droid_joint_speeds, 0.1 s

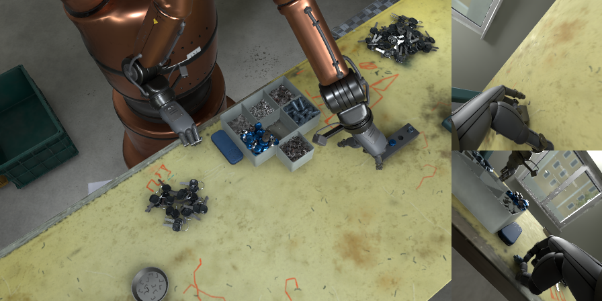R joints -43 88 -31 131 11 -73 29, 401 -50 8, 28 9 -96, 95 12 29, 0, tips 15 31 91, 15 48 92, 5 37 62, -9 34 56. L joints -9 76 -36 65 -16 19 44, 637 262 38, -17 4 -99, -86 -49 13, 61, tips 13 11 103, 13 -89 104, 5 -36 62, -9 -34 55. Torso joints 147. Camera 918 -171 913, -44 17 -88, 46 89 -6

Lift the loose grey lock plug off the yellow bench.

[0.17, 0.02, -0.15, 0.06, -0.21, -0.16, 0.05, 1.00, 0.000, 0.000, 0.000, 0.000, 0.000, 0.000, 0.000, 0.000, 0.000, 0.000, 0.000, 0.000, -0.27, 0.15, -0.35, 0.09, 0.20, 0.06, 0.59, 0.24, 0.000, 0.000, 0.000, 0.000, 0.000, 0.000, 0.000, 0.000, 0.000, 0.000, 0.000, 0.000, 0.000]
